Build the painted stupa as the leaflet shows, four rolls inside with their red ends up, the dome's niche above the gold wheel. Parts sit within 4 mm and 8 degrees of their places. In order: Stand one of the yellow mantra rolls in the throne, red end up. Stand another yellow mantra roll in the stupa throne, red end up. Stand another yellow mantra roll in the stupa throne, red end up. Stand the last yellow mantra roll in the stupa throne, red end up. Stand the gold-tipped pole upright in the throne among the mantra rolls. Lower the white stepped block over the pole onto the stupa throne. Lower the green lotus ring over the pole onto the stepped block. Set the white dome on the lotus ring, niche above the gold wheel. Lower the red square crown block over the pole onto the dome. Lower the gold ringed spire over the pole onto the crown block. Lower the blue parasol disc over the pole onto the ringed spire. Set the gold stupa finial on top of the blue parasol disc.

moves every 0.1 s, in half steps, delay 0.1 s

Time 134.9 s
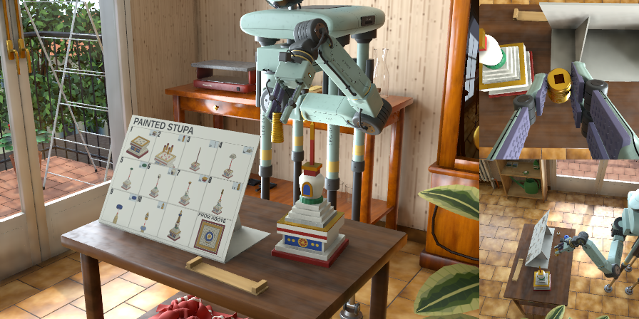C517 R522582604463577448419500558025e596599674

B501514489
B501511491
B501508494
B501505496
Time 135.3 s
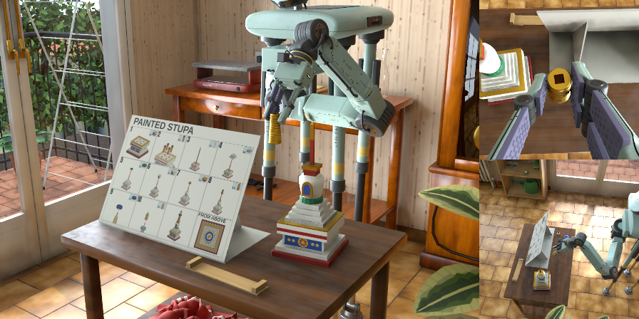C517 R521582601461577449421500561025e597599668

hold
hold
hold
R515484480
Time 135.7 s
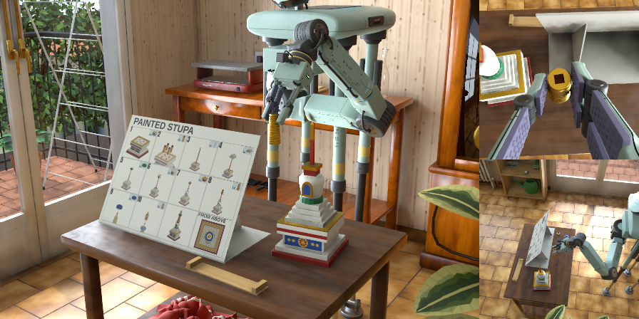C517 R520582601460577449421500562025e597599667

R530468458
R540456441
R546450431
R548448430
